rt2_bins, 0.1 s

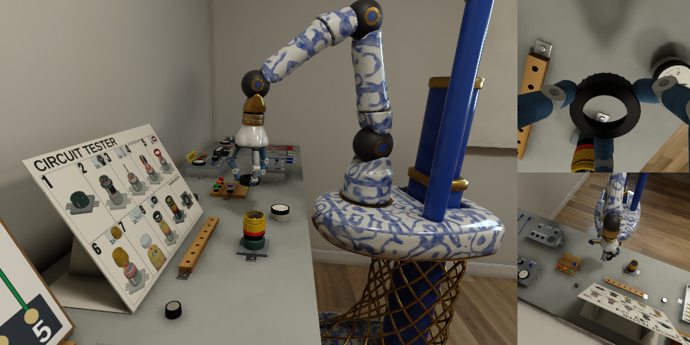R 426 30 129, 5 2 -100, -94 34 -4, 50, tips 0 -32 146, 29 17 146, -29 17 146. Base. Camera 496 828 390, -11 -95 -29, -99 11 3

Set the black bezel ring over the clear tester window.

0 126 149 128 129 128 144 191 128 128 128 128 128 128 128 128 128 128 128 128
